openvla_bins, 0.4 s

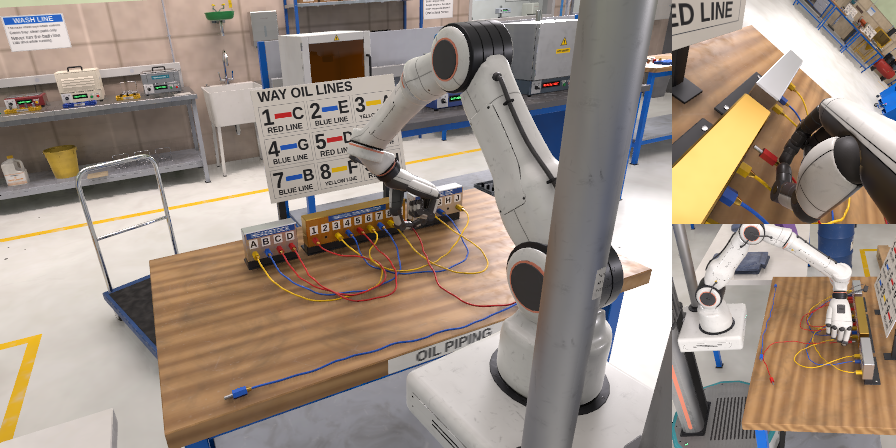R 208 16 1271, 8 92 37, 91 -22 34, 0, tips 25 58 154, 27 76 157, 9 64 90, -14 61 81, -31 59 73. Base. Camera 590, -6 -91 -41

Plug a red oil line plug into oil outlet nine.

126 130 131 128 128 128 1 128 128 128 128 128 128 128 128 128 128 128 128 128 128 128 128 128 128
